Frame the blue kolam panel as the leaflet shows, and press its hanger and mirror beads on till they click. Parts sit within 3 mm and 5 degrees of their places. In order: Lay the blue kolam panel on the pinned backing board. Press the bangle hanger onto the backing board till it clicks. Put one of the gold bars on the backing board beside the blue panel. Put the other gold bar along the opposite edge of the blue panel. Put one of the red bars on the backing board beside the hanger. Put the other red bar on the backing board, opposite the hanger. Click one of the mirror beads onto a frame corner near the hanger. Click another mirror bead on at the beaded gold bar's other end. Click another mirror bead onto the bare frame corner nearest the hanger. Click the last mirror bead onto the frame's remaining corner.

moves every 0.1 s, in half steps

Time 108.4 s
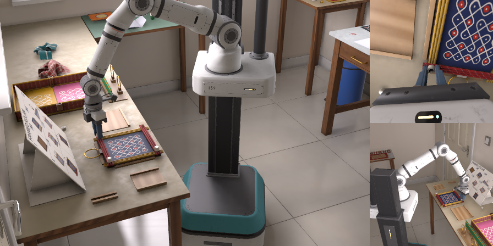C530 R407740647500600500559500420023e456606669

hold
hold
hold
R500488500
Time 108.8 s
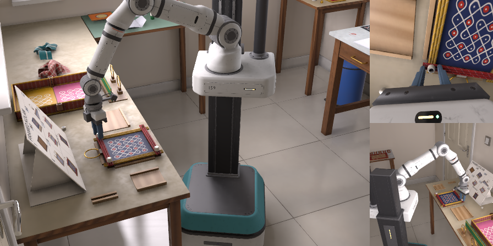C530 R407739647501600500559500420031e456606669

R497474500499498501500
R483460509497490503500
R467456519496478504500
R445470531493464505500
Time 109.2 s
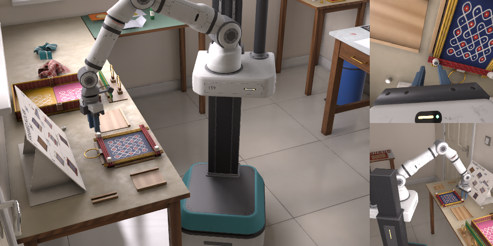C530 R402731649498600498568500427031e458602672

R431490540492454506500
R424502545490448508500
R421500545489446506500
R423498546489446506500
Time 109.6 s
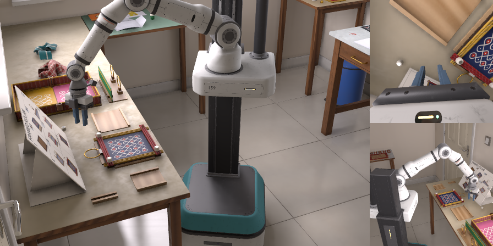C530 R386731659496599490590499457031e452606681

R424500545487448505500
R426500543487448505500
R428500543487448505500
R437500540489454503500
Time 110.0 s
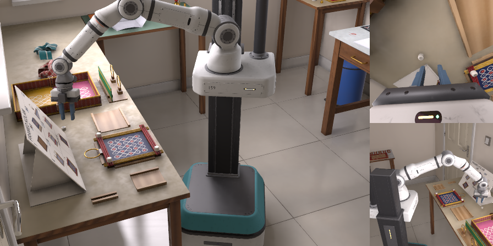C530 R370730668499598480600500493031e445617690

R449500532490462502500
R464500522493474502500
R478500512496484502500
hold
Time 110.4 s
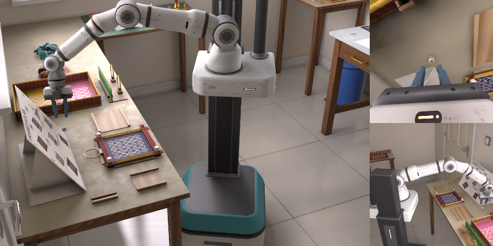C530 R363730672502597476599500511031e442627695

R496500502500498500500
R500500500
hold
hold
hold
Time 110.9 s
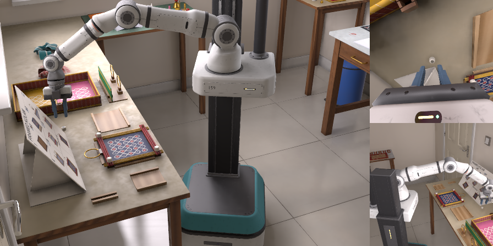C530 R363730672503597476599500511031e442628695

hold
R503510497
R504522496
R505538491
R504546490
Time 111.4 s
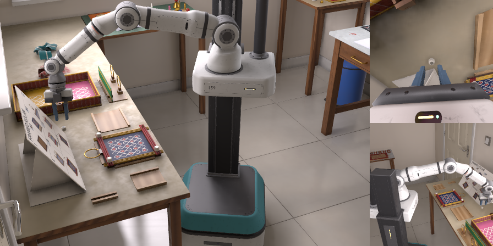C530 R364735671503597476599500511031e441630695

R504542490
R504534493
R503526494
R501522496
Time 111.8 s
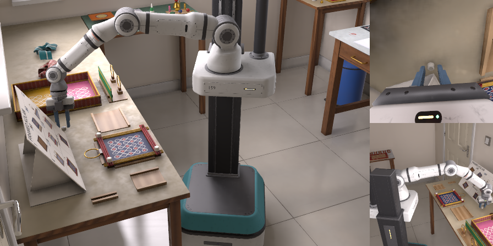C530 R365743670503597476599500511031e440635694

hold
R500502497
hold
R500500500
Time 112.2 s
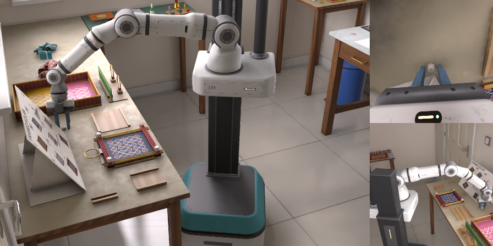C530 R365744669502597476599500511031e440637693

hold
hold
hold
R500500500500500500468
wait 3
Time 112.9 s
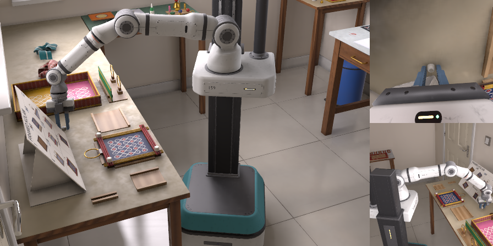C530 R365744669502597476599500511021e440637693

hold
hold
R501494501
R499482504
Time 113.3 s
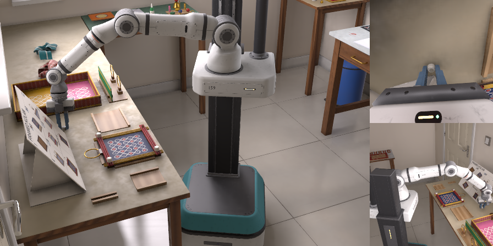C530 R365743669503597476599500511019e440636693

R509462508
R525444512500498500500
R558446507500494500500
R595468497501490499500
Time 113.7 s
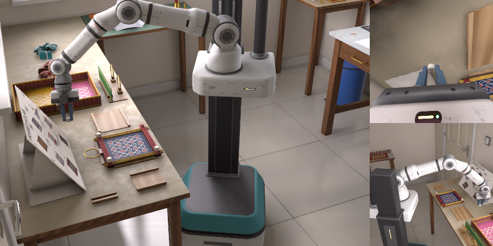C530 R373734671503597476599501514019e443623694

R623490490501488499500
R631498487501488499500
R634498486500488500500
R634498486499488499500
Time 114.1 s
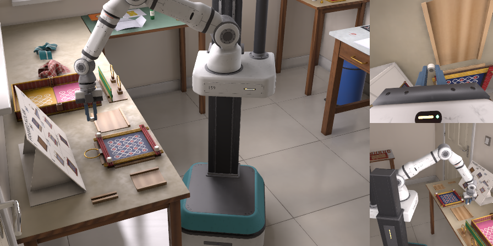C530 R401733668504597477598501522019e451604692

R633500488500488497500
R631500487500488497500
R631500487501488499500
R631500487500488500500
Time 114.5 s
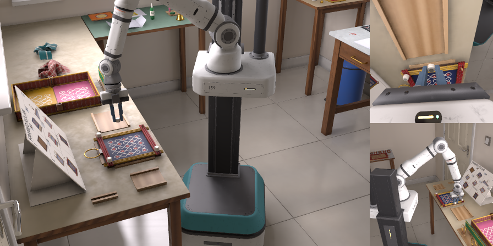C530 R429733666507597478595500530019e459592688

R623500487499490499500
R607500489500492497500
R580500492501492499500
R554500495500494500500
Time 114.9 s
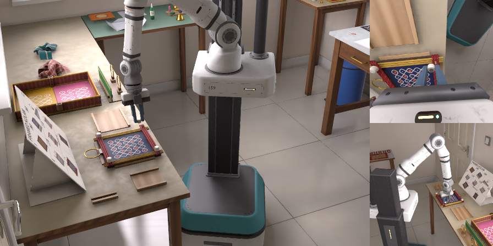C530 R449733664508597478593500536019e464587684

R530500497
hold
hold
hold
hold
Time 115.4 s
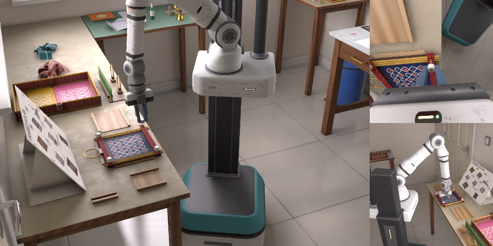C530 R451733664509597478593500536019e465586683

hold
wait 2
R503506503
R503514506
R502518504
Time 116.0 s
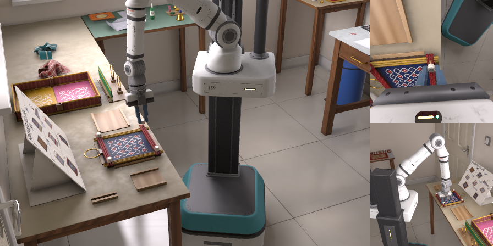C530 R452735664509597478593500537019e464587683

R499516501
R500510500
hold
hold
